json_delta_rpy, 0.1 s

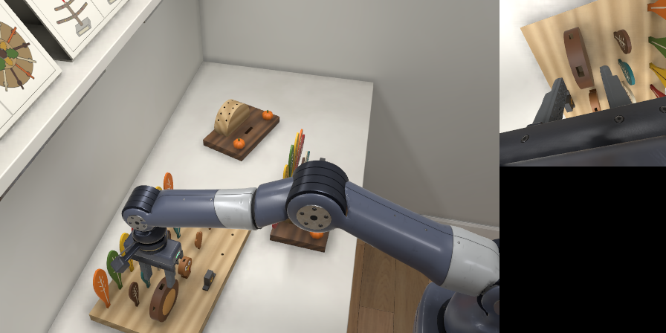R 724 5 150, 0 0 -100, 99 -13 0, 45. Base. Camera 376 609 1096, 17 -71 -68, -97 -23 0

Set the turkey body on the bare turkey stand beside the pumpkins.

{"arm": {"position": {"x": -0.5, "y": -0.1, "z": -3.9}}}
